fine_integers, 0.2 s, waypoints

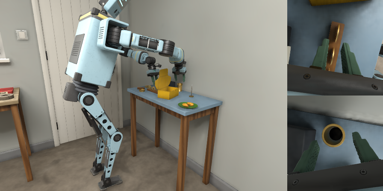R 674 -196 855, 34 15 -93, 39 -92 0, 63. L 471 -108 832, -1 -40 -92, -100 0 1, 24. Base. Camera -427 -1267 1140, 53 80 -28, 83 -55 0
67448,-19626,85509,-29492,-6051,-5676,6281,47083,-10759,83161,19964,-19860,4095,2397,0,0,0

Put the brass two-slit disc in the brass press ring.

67446,-19638,85499,-29485,-6047,-5679,6281,46858,-11955,81261,19972,-19856,4098,2397,9,3,0
